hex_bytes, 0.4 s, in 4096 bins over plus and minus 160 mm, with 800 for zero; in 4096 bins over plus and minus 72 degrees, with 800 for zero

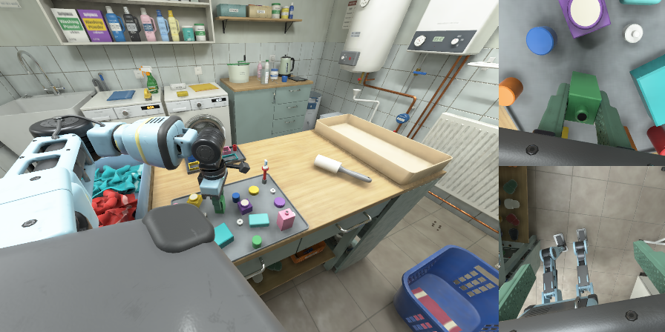R 327 126 -44, 0 100 0, 68 0 -73, 110. L -96 418 347, 0 100 -1, -11 -1 -99, 28. Base. Head 47 38. Camera 469, 0 62 79, 100 0 0

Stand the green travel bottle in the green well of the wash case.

8008008008008008000006945385BA80280275FCBD800800800800800
